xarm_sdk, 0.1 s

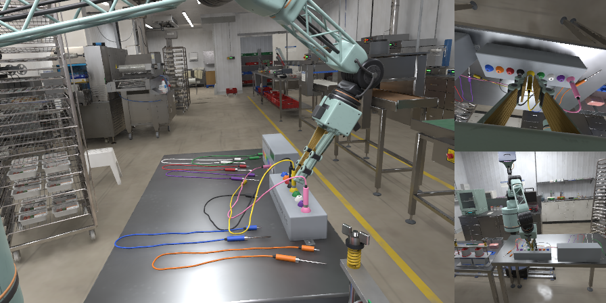R 391 -808 127, 0 51 -86, -100 -1 0, 19. Base. Camera -520 -578 473, 96 -1 -27, -3 -100 -6
arm.set_servo_cartesian([390.9, -808.4, 127.2, -179.7, 30.6, -89.4])
arm.set_gripper_position(90)
base.move(0.0, 0.0, 0.0)

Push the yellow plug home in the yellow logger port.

arm.set_servo_cartesian([390.9, -808.4, 129.2, -179.7, 30.5, -89.4])
